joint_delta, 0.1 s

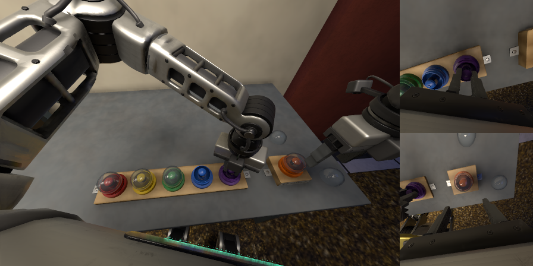R joints 85 70 -72 134 -82 100 46, 310 -250 158, 0 1 -100, 30 -95 -1, 74. L joints 103 2 -110 110 -83 67 89, 296 -50 60, 0 0 -100, -26 -97 0, 22. Torso joints 413. Base. Head 10 51. Camera 115 13 431, 62 11 -77, 18 -98 0

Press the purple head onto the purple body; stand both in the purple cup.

L500500500500499500500478 B500500500 E499500
